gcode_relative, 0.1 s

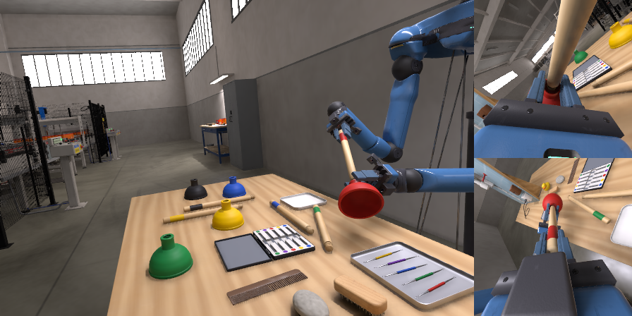R 506 -86 246, 47 78 -41, 51 -62 -60, 21. L 622 106 145, 98 9 17, 19 -54 -82, 31. Base. Camera 1138 746 367, -27 -95 -16, -95 28 -9

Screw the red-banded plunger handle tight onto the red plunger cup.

T1 G91 G1 X0.0 Y0.3 Z0.4 A5.2 B9.8 C-4.6 S0.5
T2 G91 G1 X0.0 Y0.0 Z0.0 A0.0 B0.0 C0.0 S0.3
